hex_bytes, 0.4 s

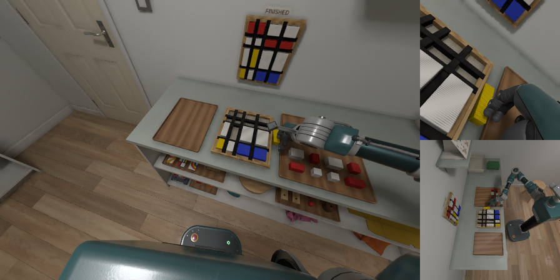R 296 487 334, 1 100 0, 31 0 95, 51, tips 15 14 125, 24 79 126, 6 80 125, -10 40 66, -21 39 60. Base. Camera 556, 0 81 58, 100 0 0

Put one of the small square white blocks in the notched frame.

3F264181281E81A7FFA277FF8218018007D88018007C8801800800800800800800800800800
